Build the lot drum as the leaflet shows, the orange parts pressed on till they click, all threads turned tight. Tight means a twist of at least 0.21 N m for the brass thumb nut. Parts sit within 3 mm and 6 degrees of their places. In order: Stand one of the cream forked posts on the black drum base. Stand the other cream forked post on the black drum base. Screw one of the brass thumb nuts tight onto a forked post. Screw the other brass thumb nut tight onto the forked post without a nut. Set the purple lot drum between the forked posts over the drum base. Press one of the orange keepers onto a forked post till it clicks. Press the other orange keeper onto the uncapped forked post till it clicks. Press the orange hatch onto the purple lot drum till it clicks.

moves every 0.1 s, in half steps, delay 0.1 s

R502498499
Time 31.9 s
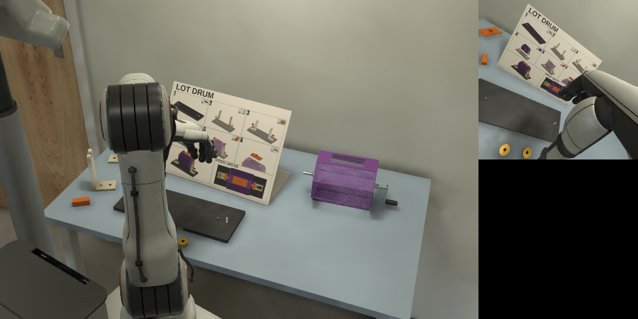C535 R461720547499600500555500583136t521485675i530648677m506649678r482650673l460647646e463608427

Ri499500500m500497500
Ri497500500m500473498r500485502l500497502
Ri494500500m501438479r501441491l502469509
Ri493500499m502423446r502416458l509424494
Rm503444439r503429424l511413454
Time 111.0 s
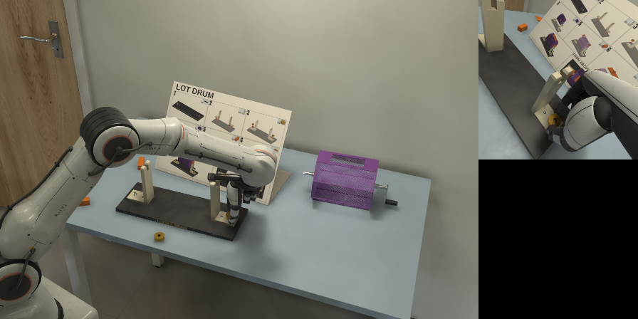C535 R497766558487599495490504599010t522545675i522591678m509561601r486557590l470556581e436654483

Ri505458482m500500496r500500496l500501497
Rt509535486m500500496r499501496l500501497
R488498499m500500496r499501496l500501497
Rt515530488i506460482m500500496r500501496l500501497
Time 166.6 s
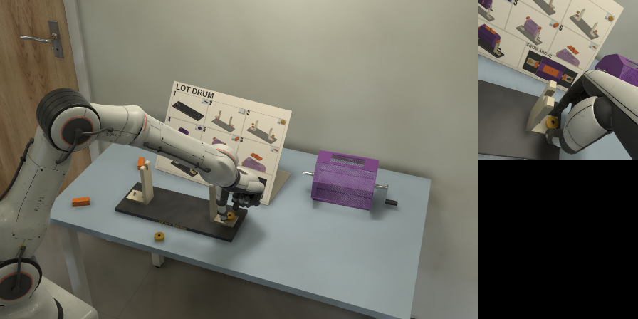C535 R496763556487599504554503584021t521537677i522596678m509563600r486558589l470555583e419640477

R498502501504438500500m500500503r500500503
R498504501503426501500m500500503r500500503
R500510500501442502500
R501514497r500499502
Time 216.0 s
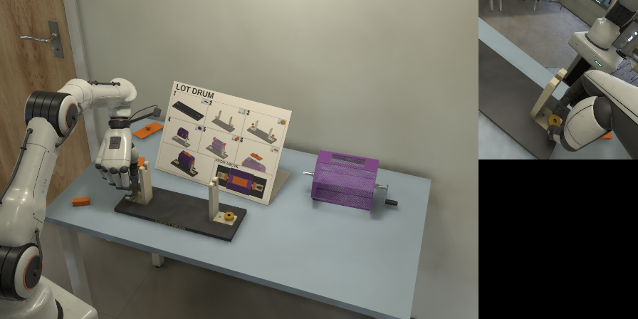C535 R420766583514599501483503402009t520545676i525587678m509564589r485560580l469559573e394664522

hold
hold
R499498498500508500500t508532488r500501499
R499498498500516500500
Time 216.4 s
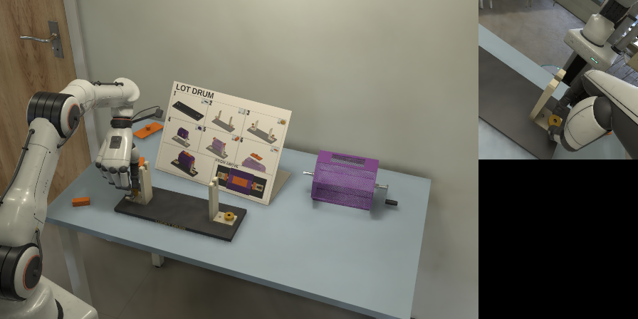C535 R420766583514599500478503403009t519545676i525587678m509564589r485560580l469559573e395665523

R501498497501512502500
Rt510532488
R499498498500502500500
hold
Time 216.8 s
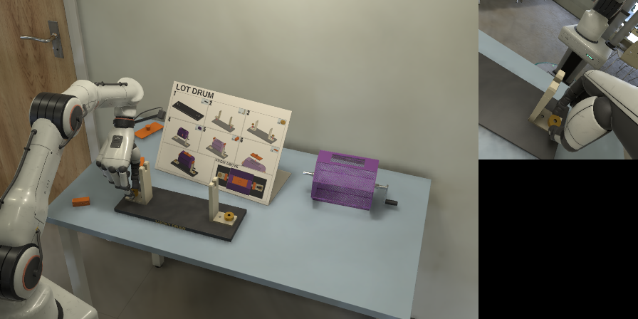C535 R420766583514599499470503405009t518545676i525587678m509564589r486561579l469559572e396665523

Rt512532488
hold
R499498498500510500500
R501498497500516500500
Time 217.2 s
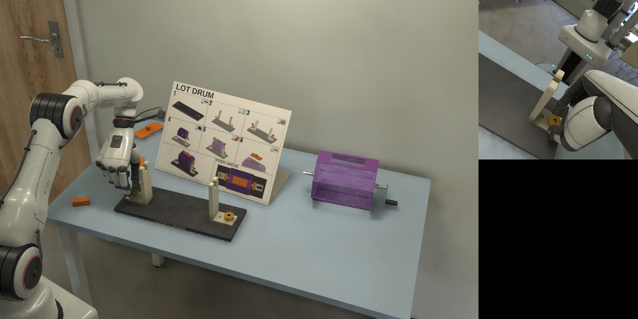C535 R420766583514599499470503405009t519545676i525587678m509564589r486561579l469559572e396666523

R501498497500512500500
Rt513533488
hold
R501498497501502502500
hold
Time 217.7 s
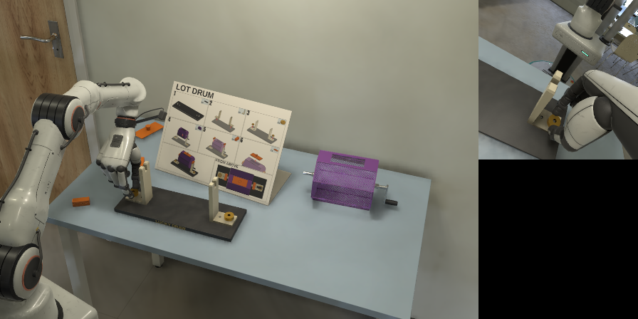C535 R420766583514599498463503407009t519545676i525587678m509564589r486561579l469559572e397666523

hold
Rt511525492i502474491
Rt504509498i500491497
R501500497t500499500i500501500
Rt500499500
Rt501498500i500502500
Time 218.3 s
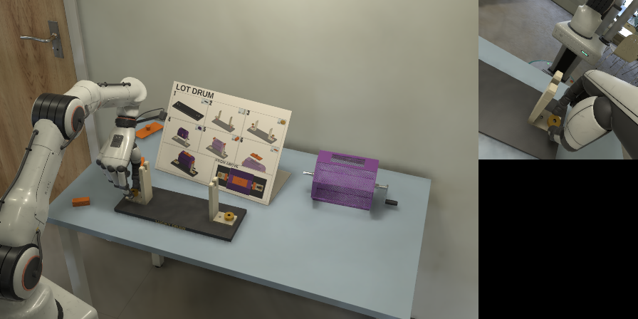C535 R420766583514599498463503407010t518544676i525588678m509564589r486561579l469559572e397666523

Rt501498500i500502500
Rt501495500i499505500m500499503r500499502l500499502
Rt502492500i498507500m500499508r500496504l500500504
Rt502495501i497506500m500497511r500497508l501497507
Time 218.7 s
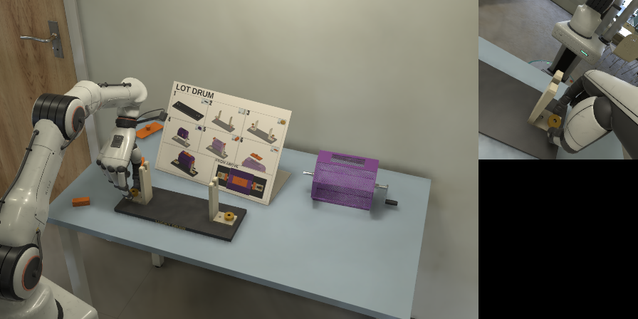C535 R420766583514599498463503407017t519540676i525592678m509563590r486560581l469559573e397666523

Rm500498510r500499506l501499504
Rm500500508r500500504l501498507
Ri499500500m500500503r500500503l501498505
Rm500501503r500500503
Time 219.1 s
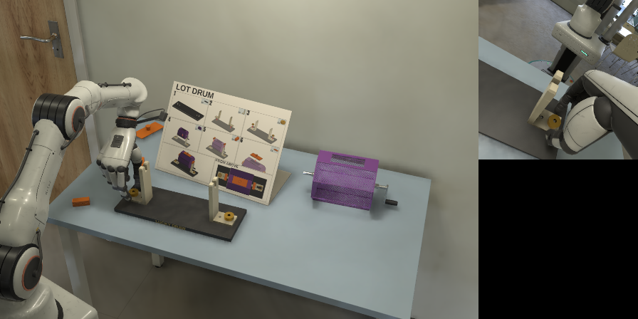C535 R420766583514599498463503407022t521536677i522597678m509561603r486557588l469557581e397666523

Rr500500503l500500502
Rr500500503l500500501
Rm499500501r500500503
hold
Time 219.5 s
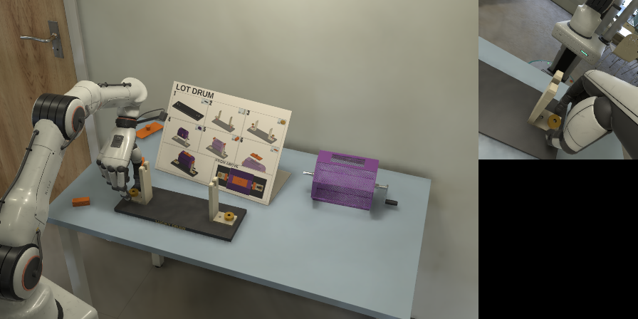C535 R420766583514599498463503407022t521536677i522597678m509562605r486557592l469556584e397666523

hold
R501494497t501498500i500502500r500500501
R501492497
hold
hold
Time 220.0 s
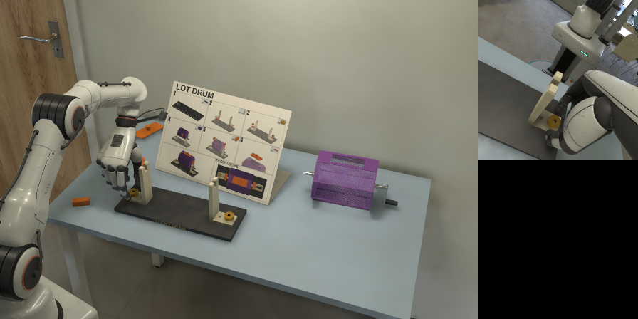C535 R420765583514599498463503407024t521534677i522598678m508561605r486557594l469555584e397666523

hold
R499474498
R499448498
R499414498500496500500
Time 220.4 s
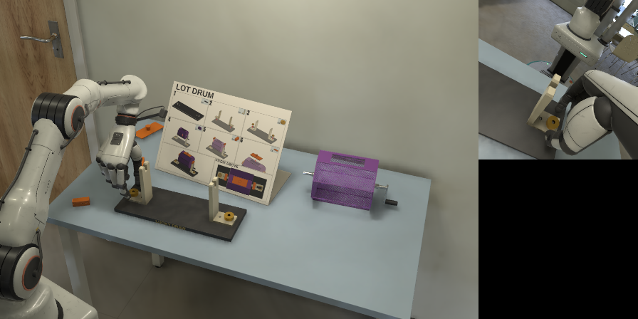C535 R420762583513599498463503407025t522534677i522599678m508562605r486557594l469555584e397665523

R504394498500486500500
R505374497500468500500
R512370496498448501500
R534378496498434501500
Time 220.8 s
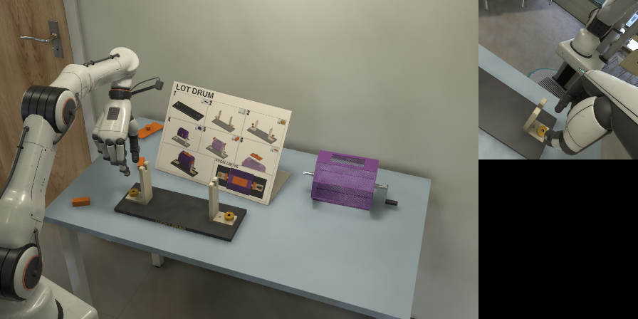C535 R421738583513599502479504402025t522534677i522599678m508562605r486557594l469555584e395658517

R564392493496424502500
R596430490496418502500
R621464488496412502500
R622490487496414500500
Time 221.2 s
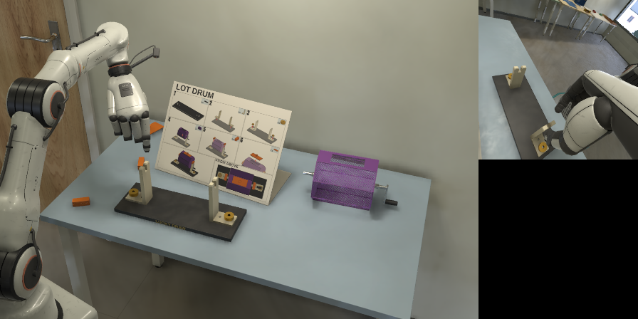C535 R436719583507599507536504407025t522534677i522599678m508562605r486557594l469555584e392649508

R614502489497416499500
R608506490497416499500
R608506490499418498500
R608508490499416498500
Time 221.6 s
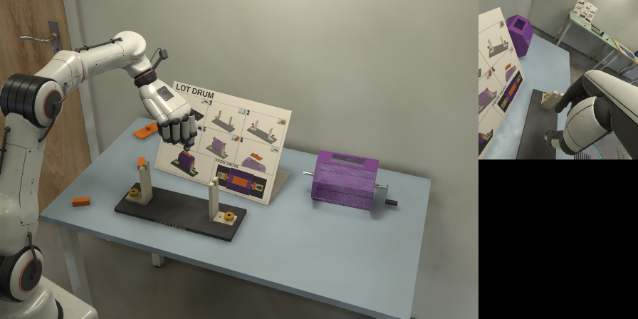C535 R460720581501600506584503446025t522534677i522599678m508562605r486557594l469555584e395640496

R609508492499414498500
R606508491501418497500
R599506491503424496500
R593506492503428496500
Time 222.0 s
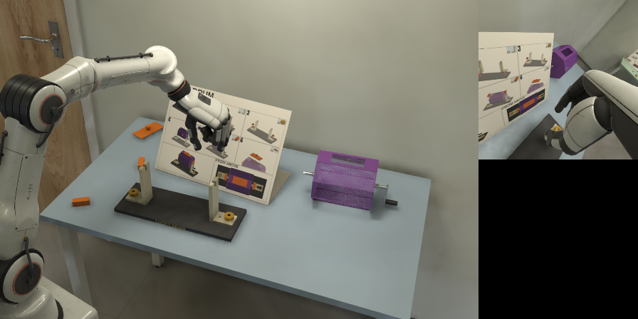C535 R482723580496600503600503504025t522534677i522599678m508562605r486557594l469555584e400636486

R584504492503438496500
R573504493503448496500
R569504493503452496500
R569504493503454496500
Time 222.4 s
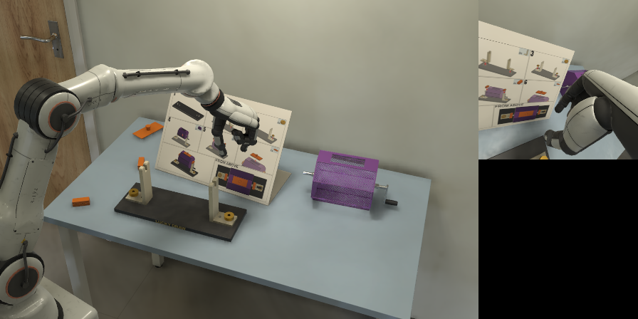C535 R500724580496600501588503548025t522534677i522599678m508562605r486557594l469555584e408637483

R567506494503456496500
R571506494503456496500
R576506494504456498500
R578506493504456498500
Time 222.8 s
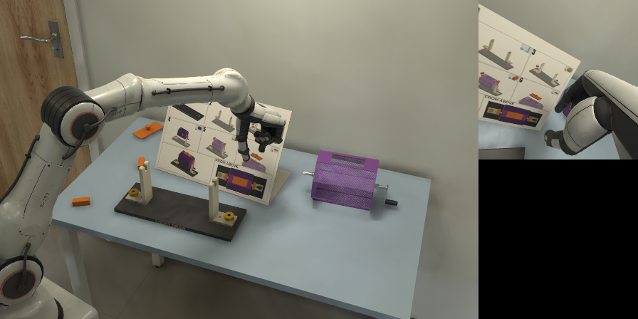C535 R515725579498600499567502574025t522534677i522599678m508562605r486557594l469555584e418643485

R578508493504458498500
R573508493504464498500
R568506496502468499500
R561504495502472499500
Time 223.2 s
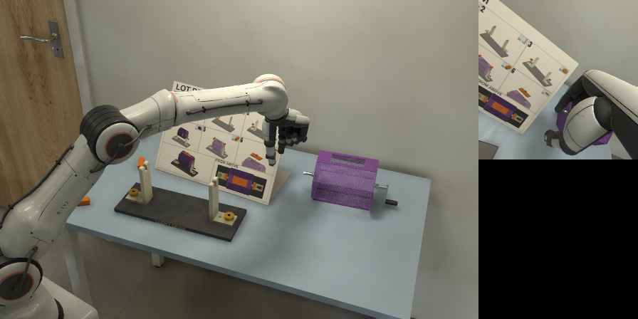C535 R531727578499600499543501590025t522534677i522599678m508562605r486557594l469555584e434655488

R552506495502480499500
R545504495503484501500
R528502497503490501500
hold
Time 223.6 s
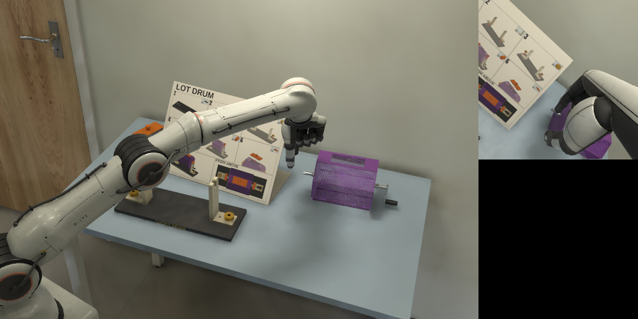C535 R542728578500600500528500596025t522534677i522599679m508562605r486557594l469555584e448675492

R499498498
hold
hold
hold
hold
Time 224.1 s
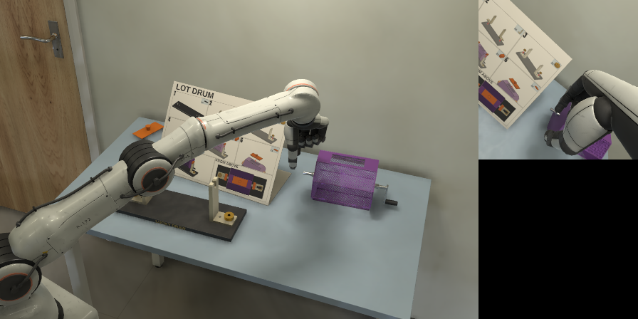C535 R543728577499600500528500596025t522534677i522599678m508562605r486557594l469555584e451679492

R496498500
hold
hold
hold
B503497500
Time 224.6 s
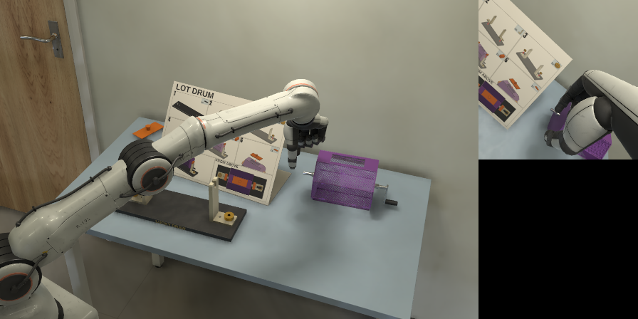C535 R542728578499600500528500596025t522534677i522599678m508562605r486557594l469555584e450679492

B512489500
B523479500
R503502501 B533471500
B540464500
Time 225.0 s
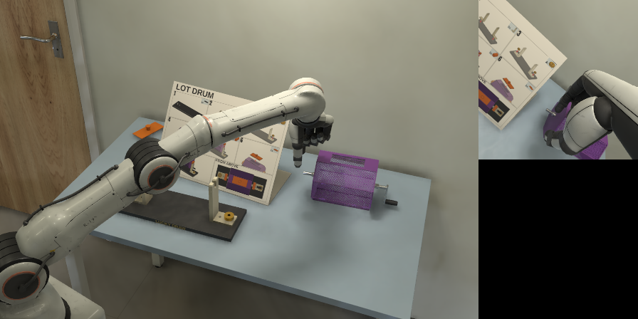C535 R548728579500600500528500596025t522534677i522599678m508562605r486557594l469555584e456679494

B542461500
B542461500
B539465500
B533471500
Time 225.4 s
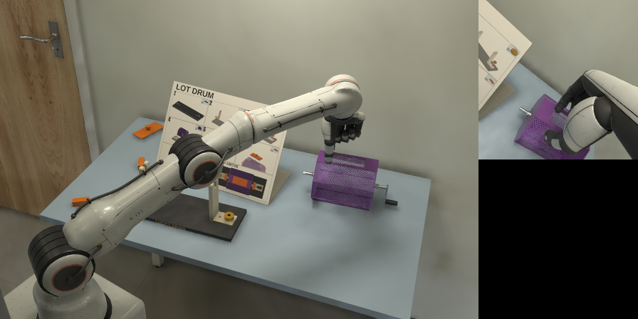C535 R572728585499600500528500596025t522534677i522599679m508562605r486557594l469555584e480679500

B522480500
B511490500
hold
R495496498
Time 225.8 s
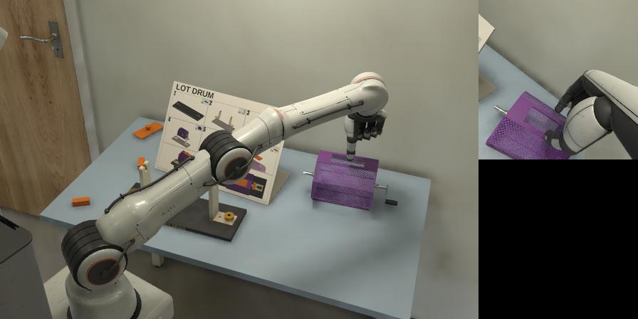C535 R586728589499600500528500596025t522534677i522599679m508562605r486557594l469555584e493679503

hold
hold
hold
R497496499t500495501i499508500m500501503
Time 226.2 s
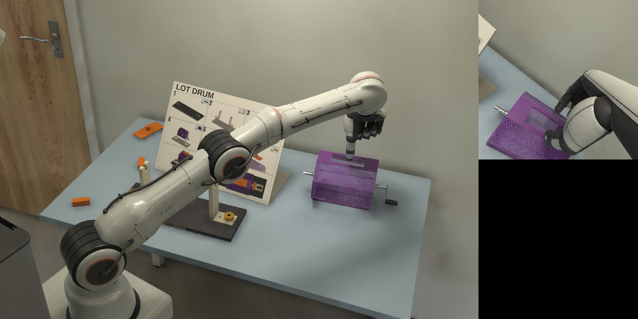C535 R585728589499600500528500596025t522534677i522599679m508562605r486557594l469555584e493679503

Rt499472501i500529497m499510521r499501508l501499504
Rt498444494i500559486m497548550r497523547l500504532
Rt499428478i503569474m496598546r492575564l494542562
Rt500445475i505554473m497605521r494619539l486600546
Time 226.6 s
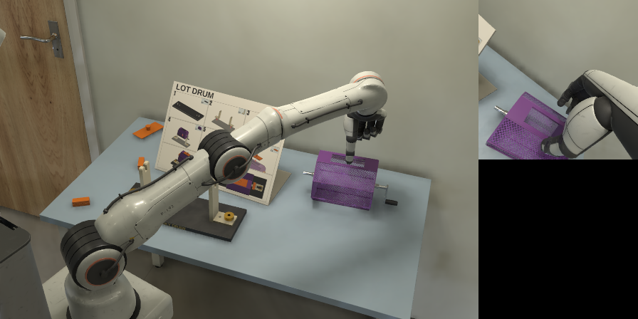C535 R585728589499600500528500596073t521506678i522629675m507573631r485558609l470554594e493679503

Rt499468477i505528482m500571496r500603503l483614503
Rt501488488i506511491m501529491l493576476
Rt501495494m501513493r503519489l499532474
Rt501500499i502499501m501504500r500504499l504504495
